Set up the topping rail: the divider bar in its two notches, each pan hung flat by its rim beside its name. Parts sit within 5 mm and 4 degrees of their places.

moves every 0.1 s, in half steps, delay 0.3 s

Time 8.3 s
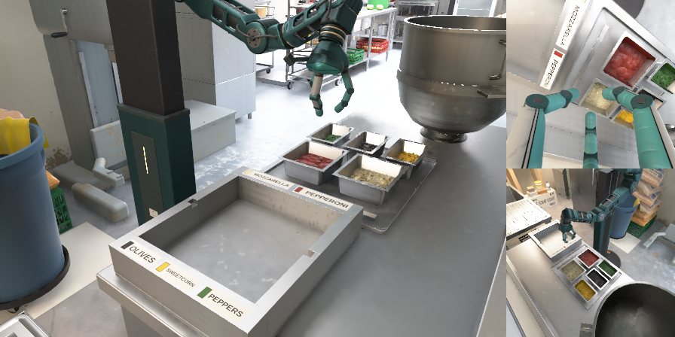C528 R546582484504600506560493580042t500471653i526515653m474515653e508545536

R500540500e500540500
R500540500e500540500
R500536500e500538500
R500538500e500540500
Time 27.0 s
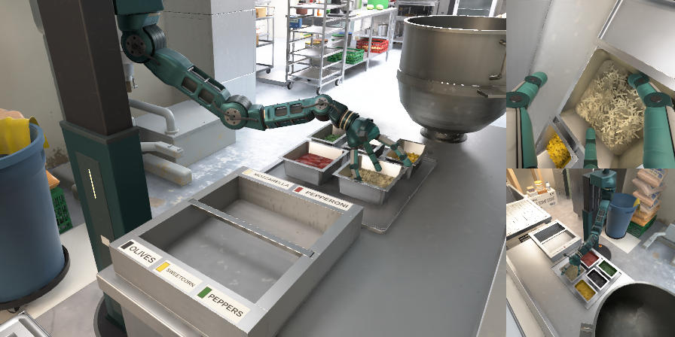C528 R589631492546582466435558549135t500419652i563537656m436537656e487601534

hold
R500508500
R500502500
R500492500
R500478500
R500456500
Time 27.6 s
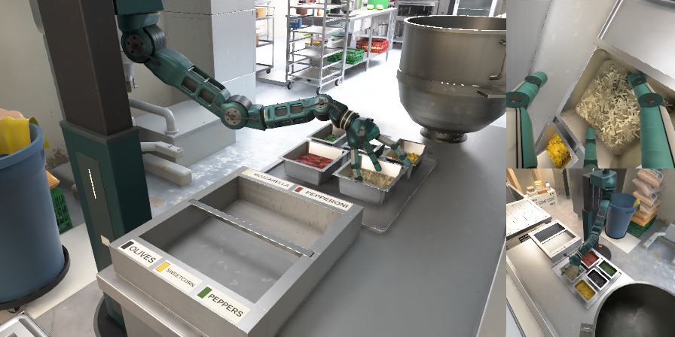C528 R589631492546582465434557549135t500419652i564537658m437537656e487601534

R498438500
R496422499
R493416503
R476422515
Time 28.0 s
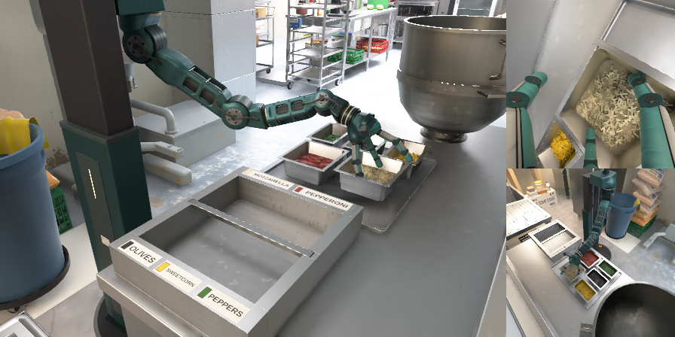C528 R590626492546582465434557549135t500419652i564537658m437537656e488601534

R451436527
R432454538
R420472545
R416488548
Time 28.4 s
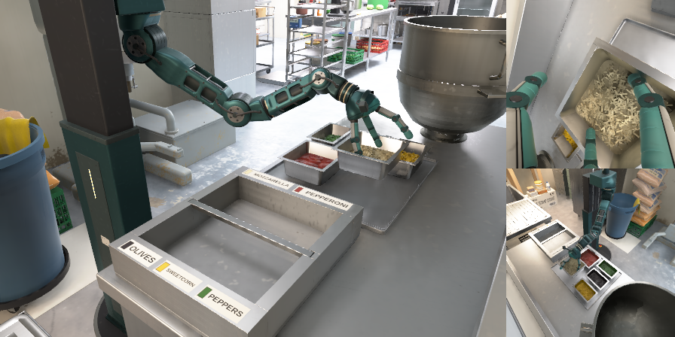C528 R586610494546582466435558549135t500419652i564537658m437537656e489599534

R416494548
R416500546
R416502546
R425502541
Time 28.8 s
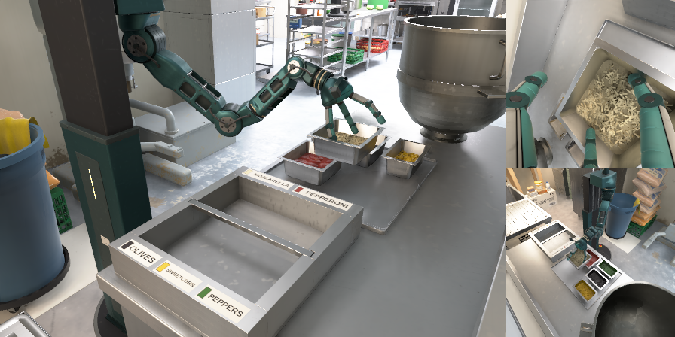C528 R569604503547581466435558549135t500419652i564537658m437537656e482609539

R438502533
R454502523
R469502516
R485500508
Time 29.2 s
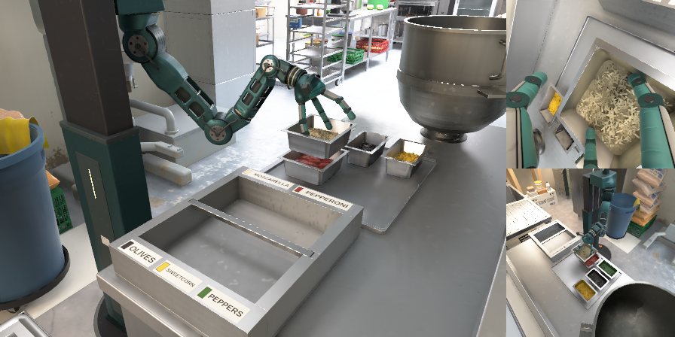C528 R552605512547581465435558549135t500419652i564537658m437537656e473618544

hold
R498496502
R498496502502500500500
hold
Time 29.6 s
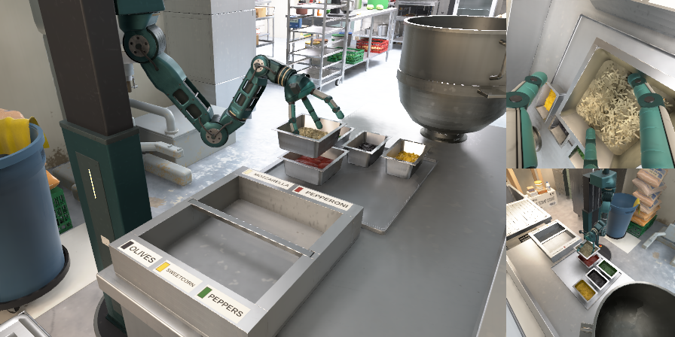C528 R547605515546582465435558549135t500419652i564537658m437537656e469621546

hold
B494500500
B484500500
B473500500
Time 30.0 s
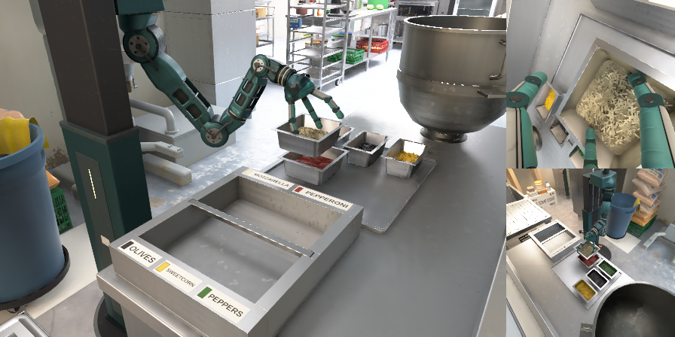C528 R547605515546582466435558549135t500419652i564537658m437537656e469621546

R493494493 B463500500
B454500501
B447500501
B441500501
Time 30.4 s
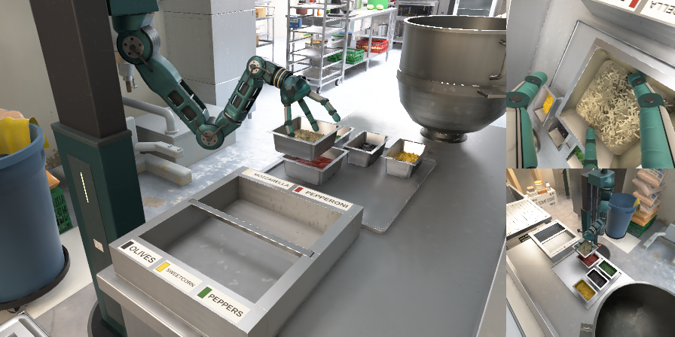C528 R542606509546582466435558549135t500419652i564537658m437537656e465621541

B437500500
B435500500
B435500501
B437500501
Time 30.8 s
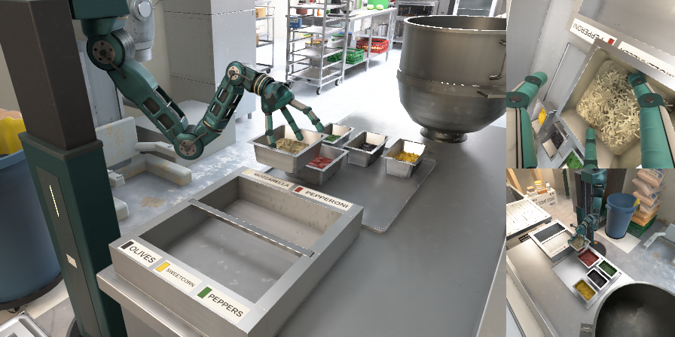C528 R527606490546582466435558549135t500419652i564537658m437537656e451621523

B440500501
B447500500
B455500500
B463500500
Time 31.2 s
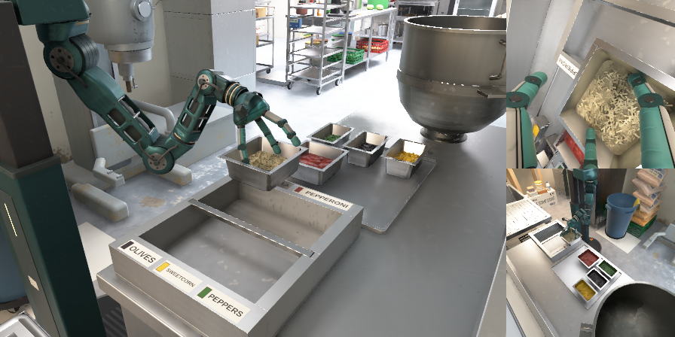C528 R510605467547582466435558549135t500419652i564537658m437537656e434621500

B473500500
B484500500
hold
hold
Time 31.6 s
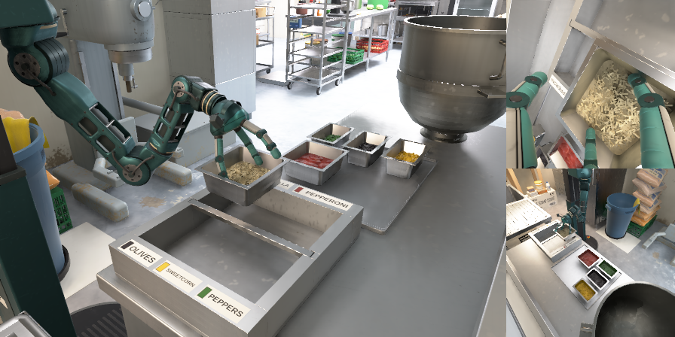C528 R499605452547582466435558549135t500419652i564537658m437537656e422621484

R503510509 B500500500
R501522508500502502500
R497532504
R498542502
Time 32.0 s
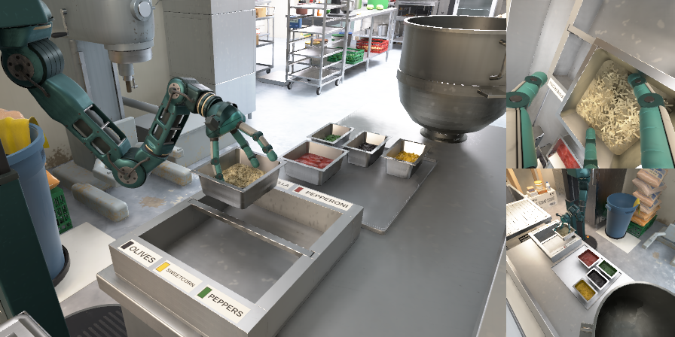C528 R498606450547582466435558549135t500419652i564537658m437537656e419621481

R500550502
R500550502
R498544502
R496534499
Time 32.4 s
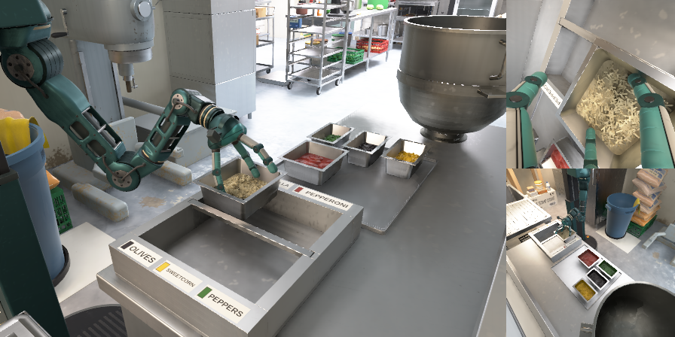C528 R498615451546582466435557549135t500419652i564537658m437537656e415624482

R498522500
R498516500
R498510502
R498506502
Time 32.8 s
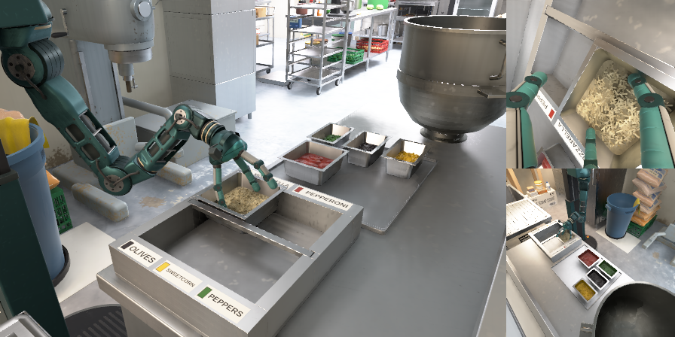C528 R498624451546582465435557549135t500419652i564537658m437537656e408628482

hold
hold
R500504500500500500500t500509500i504503495m496502496
R500500500t500514500i500500495m501499496
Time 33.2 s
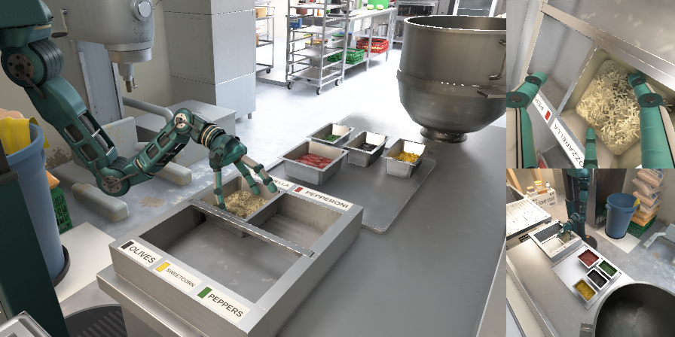C528 R498626451546582465435558549135t500419652i564537658m437537656e407629482

R500490500t500514500i499499495m502499497
R500476500t500510500i497498497m506496498
R502462502t500506500i493496499m509495499
R505452509t500505500i491495500
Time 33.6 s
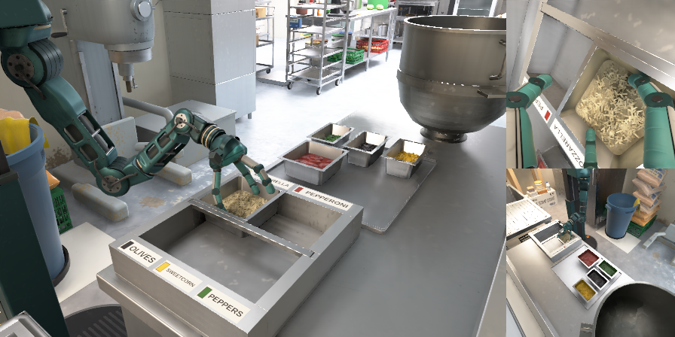C528 R498626451546582465435558549127t500430652i563536654m438536654e407629482

R520458527i496498500
R539468548t500498500i496498500
R553484565t500499500i497499500
R558496573t500501500
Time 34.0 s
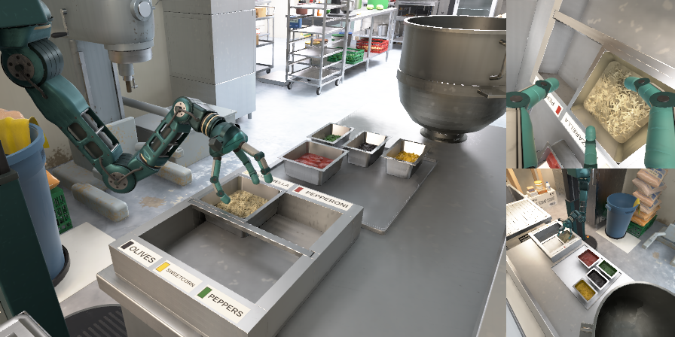C528 R499617453546582465435558549109t500438652i556532653m446531652e411626482

R560502574t500505500i493496500m508496500
R560504574t500502500i499500500m500500501
R560504574
R559504576m497502500
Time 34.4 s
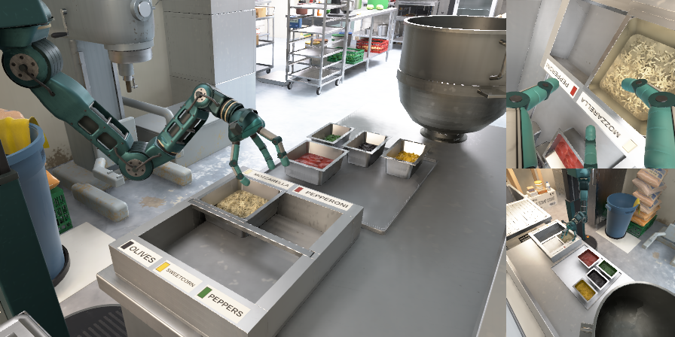C528 R510615467546582465435557549106t500438652i553531653m447531652e421620489

R557504575
R558504573
R551502564
R541502553
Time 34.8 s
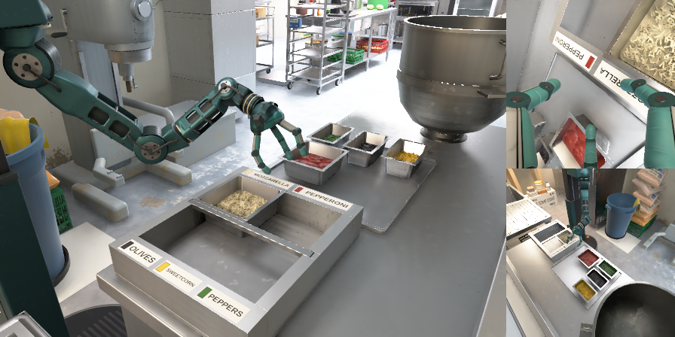C528 R523616484545582465435557549104t500440652i552530653m448530653e429612497

R531502539
R520502525
R510500514
hold
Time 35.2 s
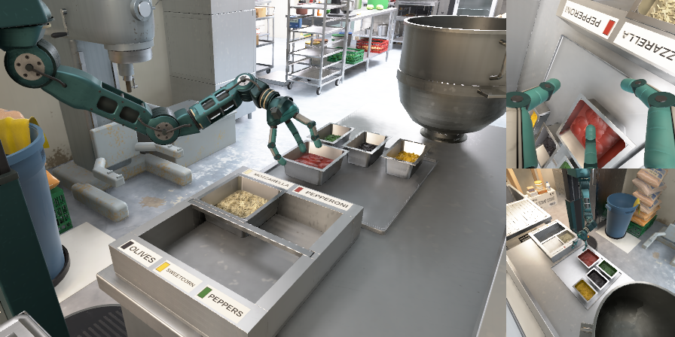C528 R534616497546582465435558549104t500439652i552530653m448530652e436601505

R500500498500498500500
hold
hold
B501500500
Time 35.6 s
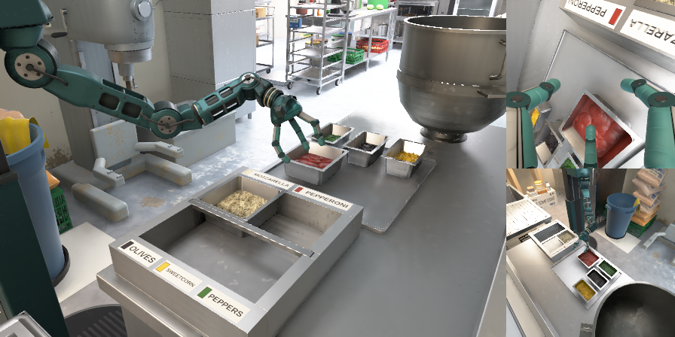C528 R536617499546582465435558549104t500439652i552530653m448530652e438597507

B509500500
R500500502 B524500500
B539500500
B547500500
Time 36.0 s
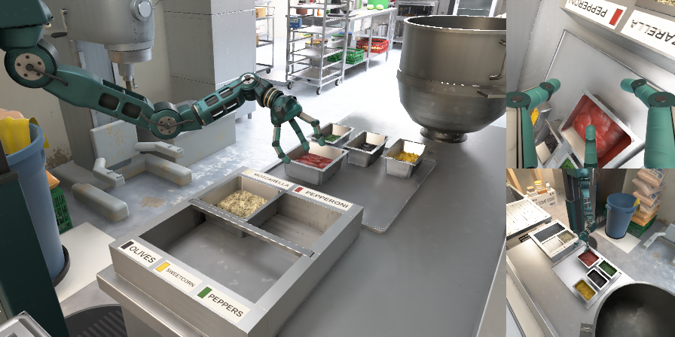C528 R536617499546582465434558549104t500439652i552530653m448530652e438598507

B546500500
B538500500
B524500500
hold
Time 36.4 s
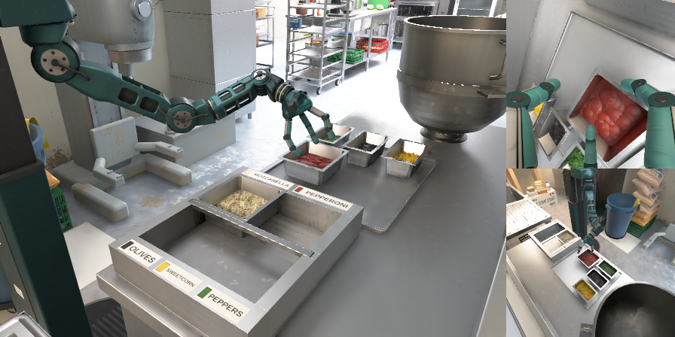C528 R547617514546582465434557548104t500439652i552530653m448530652e447598519

hold
hold
hold
hold
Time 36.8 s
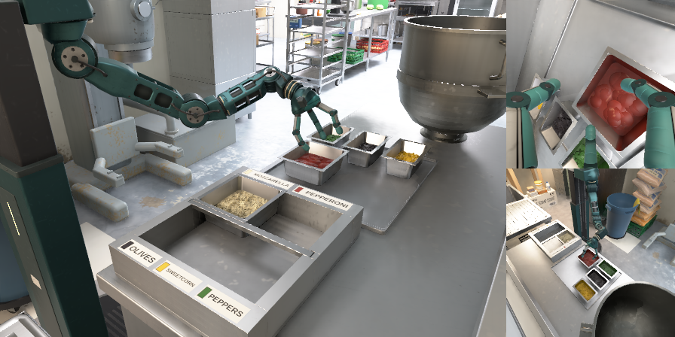C528 R552617521546582465434558549104t500439652i552530653m448530652e454597528

hold
hold
hold
R500512498
